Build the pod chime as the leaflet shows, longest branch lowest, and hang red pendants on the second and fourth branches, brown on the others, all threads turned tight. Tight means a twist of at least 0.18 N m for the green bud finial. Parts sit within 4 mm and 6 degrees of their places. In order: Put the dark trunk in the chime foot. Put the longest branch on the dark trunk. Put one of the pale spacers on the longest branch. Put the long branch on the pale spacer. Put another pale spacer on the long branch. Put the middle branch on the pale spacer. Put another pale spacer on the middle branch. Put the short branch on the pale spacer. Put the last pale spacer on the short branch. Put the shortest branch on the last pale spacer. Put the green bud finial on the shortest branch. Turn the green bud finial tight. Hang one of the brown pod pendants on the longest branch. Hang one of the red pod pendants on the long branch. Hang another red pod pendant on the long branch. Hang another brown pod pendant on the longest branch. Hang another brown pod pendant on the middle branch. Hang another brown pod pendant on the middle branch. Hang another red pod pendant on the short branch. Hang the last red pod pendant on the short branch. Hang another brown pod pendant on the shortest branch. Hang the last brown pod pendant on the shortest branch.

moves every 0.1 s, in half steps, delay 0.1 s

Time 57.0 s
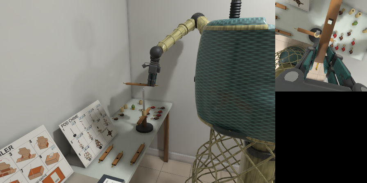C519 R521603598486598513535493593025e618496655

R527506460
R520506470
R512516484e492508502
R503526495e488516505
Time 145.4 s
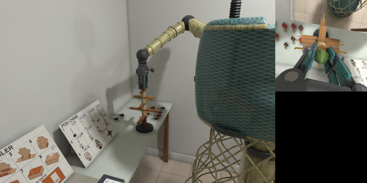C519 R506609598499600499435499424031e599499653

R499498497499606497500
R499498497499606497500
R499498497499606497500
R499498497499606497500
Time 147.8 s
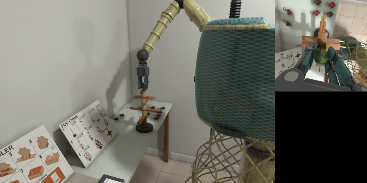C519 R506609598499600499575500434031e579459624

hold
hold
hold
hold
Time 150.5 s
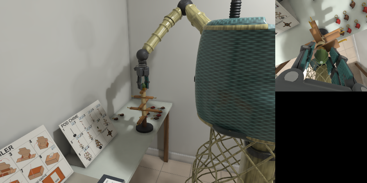C519 R506608598499600499579501562044e590475640

R500500500499394502500
R500500500501394503500
R499498497501394503500
R501500498502394501500
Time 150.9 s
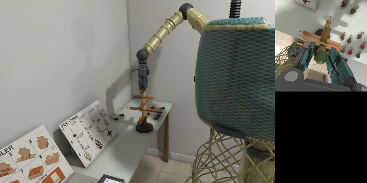C519 R506608598499600499511501599044e593482645

R498500499502394501500
R498500499499394502500
R499500497499394502500
R503500499501394503500
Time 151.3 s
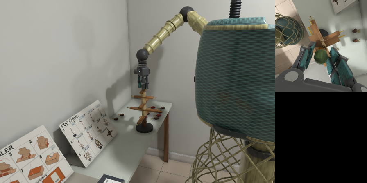C519 R506608598500600499438501578044e595487648

R500498500501394503500e515534518
R500500500500394500500
R500500500500394500500
R498500499501394503500
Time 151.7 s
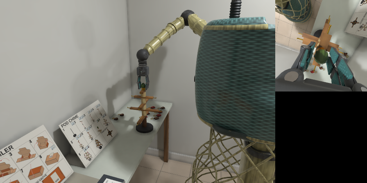C519 R506608598500600499401500511044e597492650

R499500497501394503500
R501498498501394503500
R501498498499394502500e508516507
R501500498500394500500
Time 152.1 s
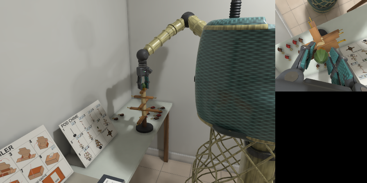C519 R506608598499600499422499437044e599495652

R498500499502394501500
R498498499501394503500
R501500498501396503500e511532513
R501500498501398503460
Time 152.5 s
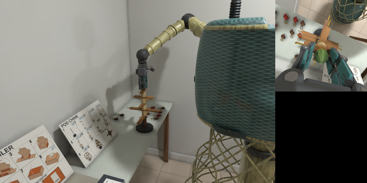C519 R506608598499600499490499401044e600499654

R500500500500428500460
R498500499500470500460
R499500497500526500490
R498500499500574500490e500502500
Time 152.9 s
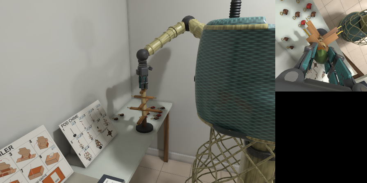C519 R506608598500600499529499404031e600501654

R498500499499600497490
R498500499499606497500
R498500499499606497500
R498500499499608497500
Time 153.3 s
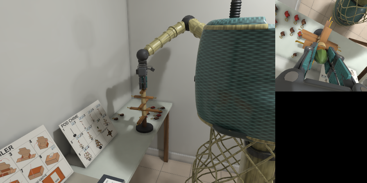C519 R506608598500600499459499409030e600499654

R500500500501608498500
R500500500501606498500
R500500500499606497500
R500500500499606497500e498492496
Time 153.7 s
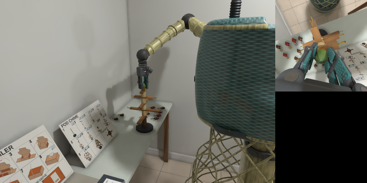C519 R506608598499600499406499465030e599496652

R500500500499606497500
R500500500499606497500
R500500500499606497500
R500500500500606496500
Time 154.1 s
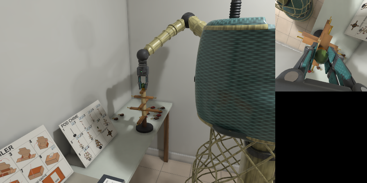C519 R506608598499600499409499541030e598494651

R501500498500606496500e491490495
R501500498499606497500
R501500498498586499500
R501500498498556499500
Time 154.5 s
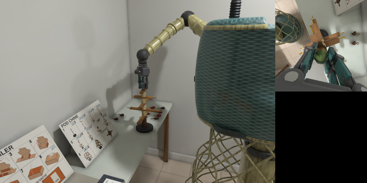C519 R506608598499600500463500593030e597491650

R501500498498540499500
R501500498497536498500
R501500498497534498500
R501500498498534499500
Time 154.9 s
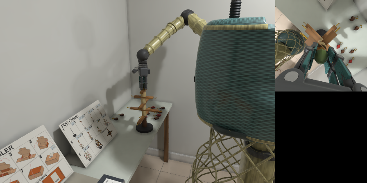C519 R506608598499600499494501600030e596490649

R501500498498552499500
R501500498498580499500
R501500498499600497500
R501500498498606496500
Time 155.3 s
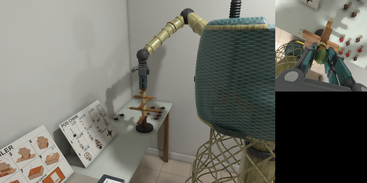C519 R506608598499600500540501592030e595487647

R501500498499606497500
R501500498499606497500
R501500498499606497500
R501500498499606497500e490478485
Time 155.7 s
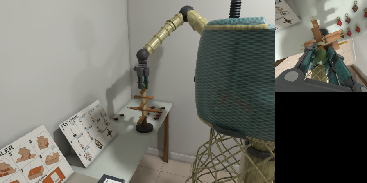C519 R506608598499600499593501536030e593482645

R501500498499606497500
R501500498500606496500
R501500498500606496500e480470479
R501500498500604496500
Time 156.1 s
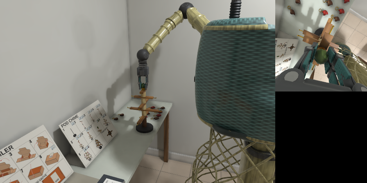C519 R506608598499600499591501460030e590476641

R501498498499578497500
R501498498499538497500
hold
hold
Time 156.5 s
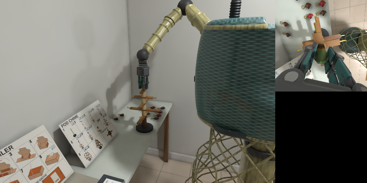C519 R506608598499600499564500423030e588472638

R501498498498498499513
R501498498498490499500
R499498497500456500500
R498500499500420500500
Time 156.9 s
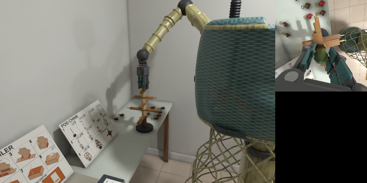C519 R506608598499600499569500428043e589473639

R500500500500402500500
R500500500499398502500
R500500500501396503500
R498500499501396503500
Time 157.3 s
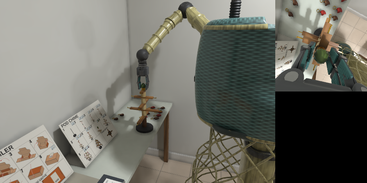C519 R506608598500600499600500491043e592480643

R501500498500398500500e514530520
R501500498499398502500
R500500500501398503500
R500500500501398503500
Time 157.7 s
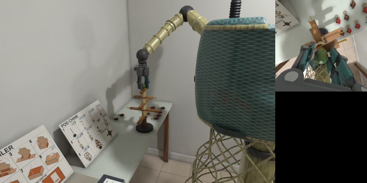C519 R506608598499600499578501563043e595485647

R499498497502396501500
R499498497502396501500
R499500497499398502500
R500500500499398502500
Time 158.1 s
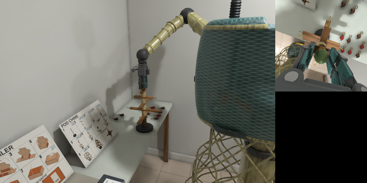C519 R506608598500600499513501599043e596489649

R500500500499396502500
R500500500502396501500e507524511
R499500497502398501500
R501500498499398502500
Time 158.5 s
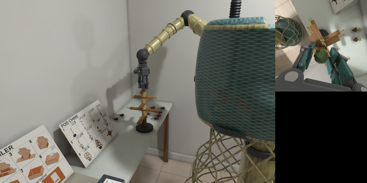C519 R506608598500600499440500580043e597494651

R500498500499398502500
R500498500501398503500
R499500497502396501500
R499500497502396501500
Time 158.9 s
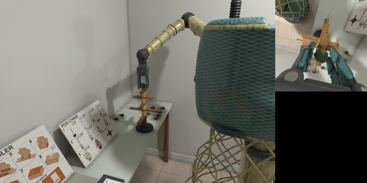C519 R506608598499600499401500517043e598496652

R498500499499398502500
R500500500499404502500
R502500501500440500500
R501500498500478500500
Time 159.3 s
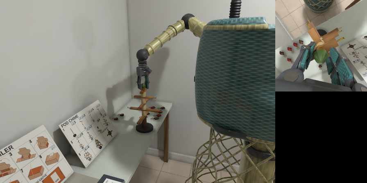C519 R506608598500600499414499449043e599498653

hold
R499498497
R500498500502500501460
R500500500502500501460
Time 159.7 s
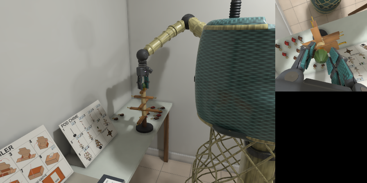C519 R506608598500600499416499445043e599498653

R501500498500506500460
R501500498498532499469
R501500498499558497500
R499500497501570498500
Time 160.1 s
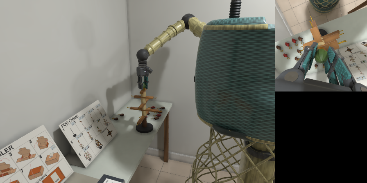C519 R506608598499600499409499459031e599497653

R499500497501570498500
R499500497501570498500
R499498497499570497500
R499498497499570497500
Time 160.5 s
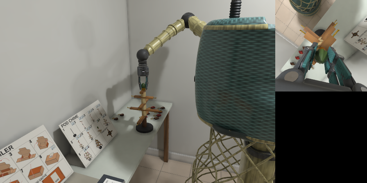C519 R506608598499600499401499510031e598495652

R499498497501570498500
R499498497500570500500
R499498497500570500500
R498498499500570500500
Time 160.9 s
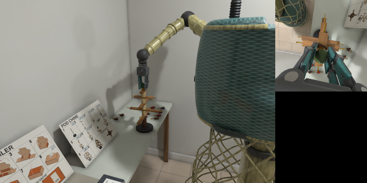C519 R506608598499600500419499558031e597492650

R498498499500570500500
R498498499500570500500
R498498499499570497500
R498498499499570497500
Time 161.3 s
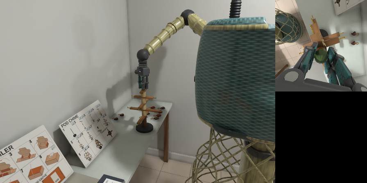C519 R506608598499600500458499591031e596489649

R500498500498570499500
R500498500500572500500
R500498500500570500500
R500498500498556499500
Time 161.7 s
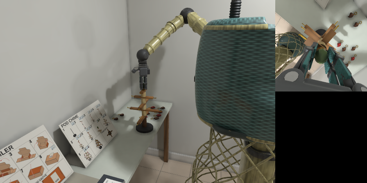C519 R506608598499600500509500600031e595486647

R498498499499538497500
R500498500500528500500
R500498500500526500500
R500498500500524500500
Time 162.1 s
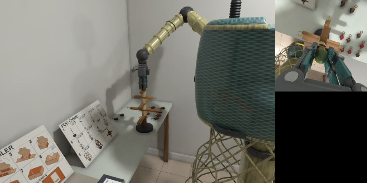C519 R506608598500600500536500593031e594485646

R501498498500524500500
R501498498500524500500
R501498498501524498500
R501498498501524498500
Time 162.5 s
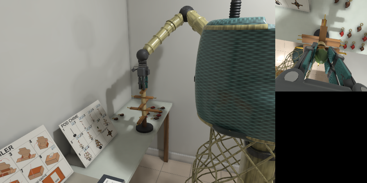C519 R506608598500600500552500585031e593483646

R501498498500524500500
R501498498500524500500
R501498498500524500500
R499498497498524499500
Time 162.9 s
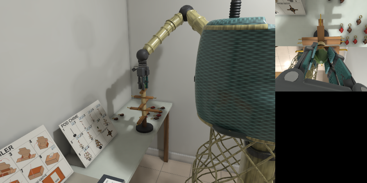C519 R506608598500600500566500575031e593482645

R499498497498524499500
R499498497500526500500
R501498498500526500500
R501498498501524498500
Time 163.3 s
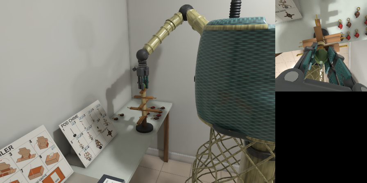C519 R506608598500600500579500562031e592481644

R501498498501524498500
R501498498501524498500
R500498500500524500500
R500498500500526500500
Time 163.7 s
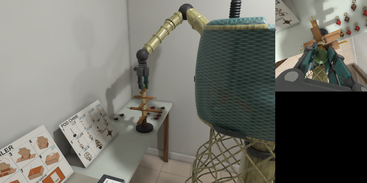C519 R506608598500600500588500548031e591480643

R500498500500526500500
R499498497500524500500
R499498497500524500500
R501498498500524500500
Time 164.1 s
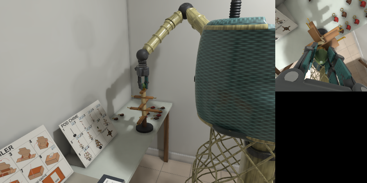C519 R506608598500600500595500532031e591478642

R501498498501524498500
R501498498499526497500
R501498498498526499500
R501498498500524500500
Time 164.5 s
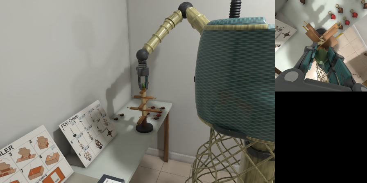C519 R506608598500600499599500514031e590477641

R501498498500524500500
R501498498500526500500
R501498498500526500500
R501498498501524498500
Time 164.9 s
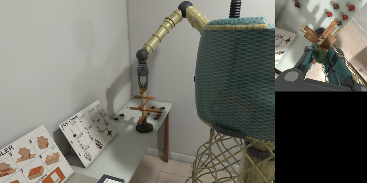C519 R506608598500600499600500497031e590475640

R501498498501524498500
R501498498500526500500
R501498498500526500500
R501500498500524500500
